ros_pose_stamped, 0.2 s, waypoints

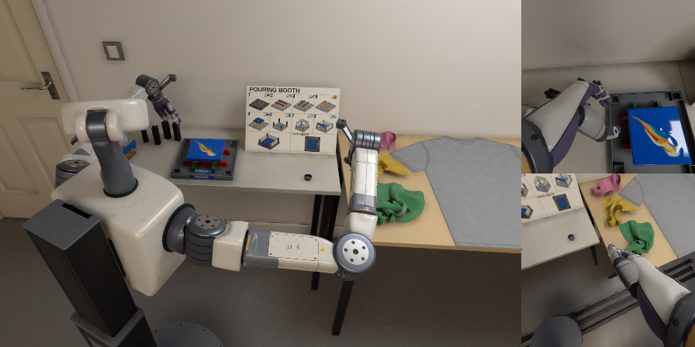R 541 -391 1054, -24 48 -84, 85 -31 -42, 29, tips 55 104 74, 26 141 100, 4 153 102, -18 145 98, -40 123 85. L 683 388 966, 0 -54 -84, -66 -63 41, 49, tips 15 -15 125, 23 -79 126, 6 -79 125, -10 -40 67, -22 -39 59. Base. Camera -362 -614 1846, 67 37 -65, 48 -88 -1
right_pose: {position: {x: 0.5407, y: -0.3910, z: 1.0538}, orientation: {x: -0.809, y: -0.517, z: -0.030, w: 0.280}}
right_gripper: {position: 0.0286}
right_thumb: {thumb_x: 0.0552, thumb_y: 0.1036, thumb_z: 0.0742}
right_index: {index_x: 0.0262, index_y: 0.1409, index_z: 0.1003}
right_middle: {middle_x: 0.0041, middle_y: 0.1535, middle_z: 0.1020}
right_ring: {ring_x: -0.0180, ring_y: 0.1451, ring_z: 0.0978}
right_little: {little_x: -0.0395, little_y: 0.1225, little_z: 0.0849}
left_pose: {position: {x: 0.6831, y: 0.3882, z: 0.9656}, orientation: {x: 0.898, y: -0.338, z: 0.099, w: 0.264}}
left_gripper: {position: 0.0491}
left_thumb: {thumb_x: 0.0149, thumb_y: -0.0151, thumb_z: 0.1245}
left_index: {index_x: 0.0233, index_y: -0.0791, index_z: 0.1255}
left_middle: {middle_x: 0.0058, middle_y: -0.0792, middle_z: 0.1253}
left_ring: {ring_x: -0.0103, ring_y: -0.0401, ring_z: 0.0668}
left_little: {little_x: -0.0216, little_y: -0.0393, little_z: 0.0595}
base: {forward: 0.0000, left: 0.0000, turn_left: 0.000}

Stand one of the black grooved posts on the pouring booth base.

right_pose: {position: {x: 0.5409, y: -0.3910, z: 1.0539}, orientation: {x: -0.809, y: -0.517, z: -0.030, w: 0.280}}
right_gripper: {position: 0.0284}
right_index: {index_x: 0.0271, index_y: 0.1429, index_z: 0.0975}
right_middle: {middle_x: 0.0041, middle_y: 0.1526, middle_z: 0.1028}
right_ring: {ring_x: -0.0181, ring_y: 0.1452, ring_z: 0.0979}
left_pose: {position: {x: 0.6758, y: 0.4394, z: 0.9586}, orientation: {x: 0.895, y: -0.404, z: 0.066, w: 0.177}}
left_gripper: {position: 0.0459}
left_thumb: {thumb_x: 0.0149, thumb_y: -0.0176, thumb_z: 0.1245}
left_index: {index_x: 0.0233, index_y: -0.0765, index_z: 0.1255}
left_middle: {middle_x: 0.0058, middle_y: -0.0769, middle_z: 0.1253}
left_ring: {ring_x: -0.0103, ring_y: -0.0402, ring_z: 0.0665}
left_little: {little_x: -0.0213, little_y: -0.0393, little_z: 0.0595}
base: {forward: 0.0001, left: -0.0002, turn_left: 0.000}
